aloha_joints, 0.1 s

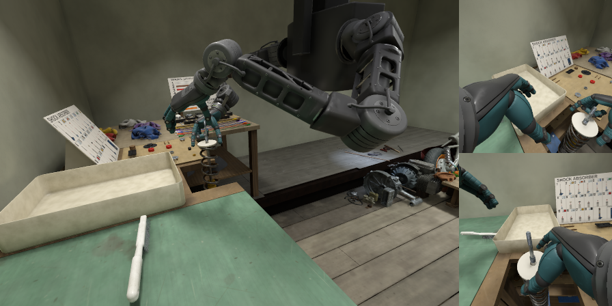R joints 78 44 -104 121 18 -56 132, 503 -22 945, 16 59 -79, 97 -26 0, 59, tips 15 -4 124, 15 97 126, 6 44 70, -10 42 62. L joints 41 33 -29 102 64 -75 28, 576 110 1052, -16 -47 -87, -94 34 -1, 91, tips 15 6 124, 21 -99 125, 4 -100 125, -13 -99 121. Torso joints 373. Base. Camera 697 738 1182, -33 -88 -35, -93 37 -7
[0.722, 0.581, -0.507, 1.776, 1.124, -1.306, 0.489, 0.94, 0.015, 0.006, 0.124, 0.021, -0.099, 0.125, 0.004, -0.100, 0.125, -0.013, -0.099, 0.121, 1.363, 0.764, -1.818, 2.120, 0.323, -0.973, 2.307, 0.62, 0.015, -0.004, 0.124, 0.015, 0.097, 0.126, 0.006, 0.044, 0.070, -0.010, 0.042, 0.062, 0.373, 0.000, 0.000, 0.000]

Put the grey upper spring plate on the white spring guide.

[0.722, 0.581, -0.507, 1.776, 1.124, -1.306, 0.489, 0.94, 0.015, 0.006, 0.124, 0.021, -0.100, 0.125, 0.004, -0.100, 0.125, -0.013, -0.099, 0.122, 1.376, 0.781, -1.811, 2.138, 0.342, -0.976, 2.294, 0.61, 0.015, -0.003, 0.124, 0.016, 0.098, 0.126, 0.006, 0.044, 0.073, -0.010, 0.041, 0.066, 0.373, 0.000, 0.000, 0.000]
